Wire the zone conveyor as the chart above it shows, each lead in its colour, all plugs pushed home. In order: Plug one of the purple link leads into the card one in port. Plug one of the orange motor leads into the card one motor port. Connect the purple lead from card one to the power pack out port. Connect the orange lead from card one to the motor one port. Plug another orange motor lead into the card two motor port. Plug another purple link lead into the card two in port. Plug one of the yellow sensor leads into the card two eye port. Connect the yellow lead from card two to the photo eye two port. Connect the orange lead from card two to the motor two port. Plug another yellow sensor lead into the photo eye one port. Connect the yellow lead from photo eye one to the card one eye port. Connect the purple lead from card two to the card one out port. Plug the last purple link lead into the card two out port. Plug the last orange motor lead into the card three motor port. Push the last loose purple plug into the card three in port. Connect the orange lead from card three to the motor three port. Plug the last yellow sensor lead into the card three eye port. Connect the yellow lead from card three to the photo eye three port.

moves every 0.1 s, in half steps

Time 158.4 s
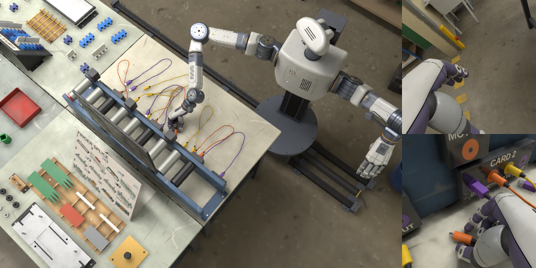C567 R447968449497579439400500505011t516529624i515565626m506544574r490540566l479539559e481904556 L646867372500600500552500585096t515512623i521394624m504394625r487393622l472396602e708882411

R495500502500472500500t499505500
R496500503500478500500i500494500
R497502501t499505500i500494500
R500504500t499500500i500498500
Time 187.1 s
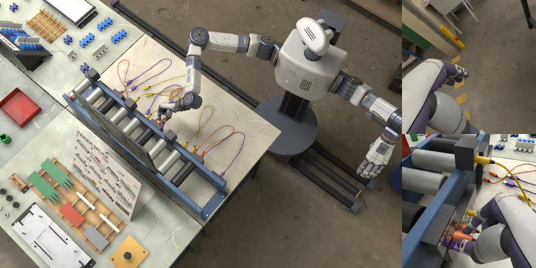C567 R432940452462581455423500564000t516537624i516559625m507545563r490543556l478542551e479894539 L646867372500600500552500585096t515512623i521394624m504394625r487393622l472396602e708882411

R497500492499504502500
R497500492499504502500
R497502492500504500500
hold
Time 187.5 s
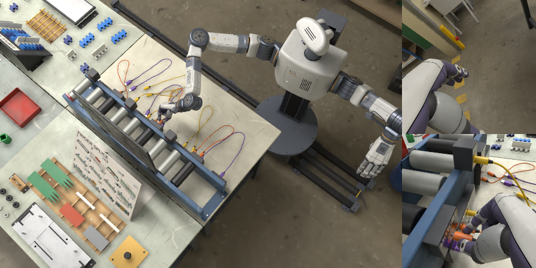C567 R432940451461581456426500567000t516537624i516559625m507545563r490543556l478542551e479893537 L646867372500600500552500585096t515512623i521394624m504394625r487393622l472396602e708882411

hold
hold
R496500494t505526489i506473487
R494500493500502500500t505526488
R495502491500504500500i506472487
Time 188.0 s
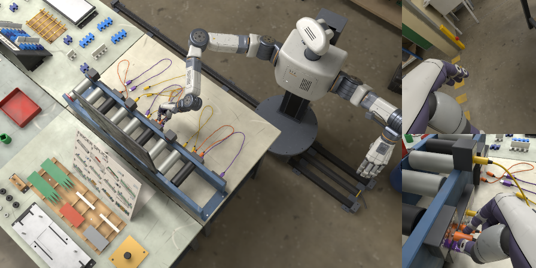C567 R432940451460581457426500568000t516537624i516559625m507545563r490543556l478542551e479893536 L647867372500600500552500585096t515512623i521394624m504394625r487393622l472396602e708882411

R495502491499504502500
R493502490499504502500
R494504489
R496504489500502500500
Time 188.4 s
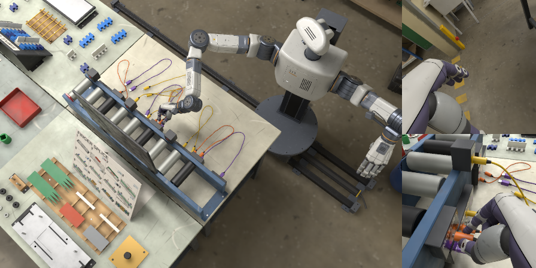C567 R432940451459581458428499570000t515538624i516559626m507545563r490543556l478542551e479893534 L647867372500600500552500585096t515512623i521394624m504394625r487393622l472396602e708882411

R495502491
hold
hold
R495504491498500499500t508532484i508465480
